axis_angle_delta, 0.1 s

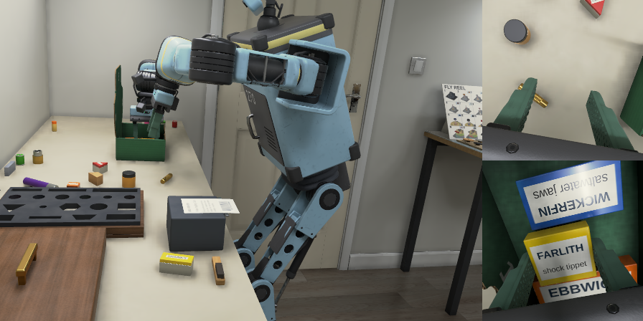R 443 -153 38, 0 1 -100, 100 -7 0, 61. L 443 109 138, 26 0 -97, 0 -100 0, 56. Base. Camera 530 1358 434, -27 -92 -28, -96 25 9

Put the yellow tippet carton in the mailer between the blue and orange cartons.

right position: 0.0 0.0 -1.4; rotation: 0.32 -0.88 -0.35 0.1; gripper: 5.8
left position: 0.0 0.0 0.0
base: 0.0 0.0 0.0
